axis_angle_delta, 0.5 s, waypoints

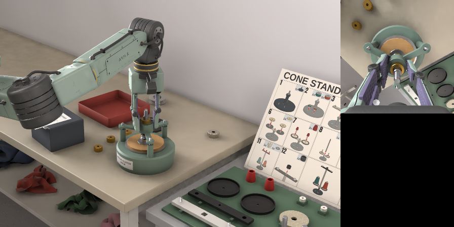R 529 -318 919, 0 0 -100, 82 -57 0, 38. Base. Camera -433 -1293 1571, 67 62 -42, 69 -73 2

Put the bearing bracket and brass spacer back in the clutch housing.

position: 0.0 0.0 -0.8; gripper: 5.4
base: 0.0 0.0 0.0
